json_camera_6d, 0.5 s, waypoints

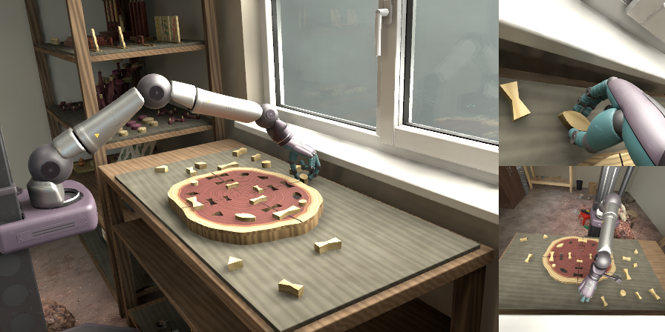R 177 30 1608, 6 95 32, 100 -5 -4, 25, tips 15 25 124, 24 65 126, 6 67 125, -10 40 66, -21 39 60. Base. Camera 582, -6 -95 -31
{"arm": {"position": [0.177, 0.030, 1.608], "rotation": [0.023, -0.317, 0.948, 0.998, -0.049, -0.041], "gripper": 0.025, "thumb": [0.015, 0.025, 0.124], "index": [0.024, 0.065, 0.126], "middle": [0.006, 0.067, 0.125], "ring": [-0.010, 0.040, 0.066], "little": [-0.021, 0.039, 0.060]}, "base": [0.000, 0.000, 0.000]}

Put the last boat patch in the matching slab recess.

{"arm": {"position": [0.177, 0.033, 1.610], "rotation": [0.023, -0.317, 0.948, 0.998, -0.050, -0.041], "gripper": 0.007, "thumb": [0.017, 0.040, 0.121], "index": [0.022, 0.054, 0.123], "middle": [0.006, 0.059, 0.123], "ring": [-0.010, 0.040, 0.064], "little": [-0.021, 0.039, 0.058]}, "base": [0.000, 0.000, 0.000]}
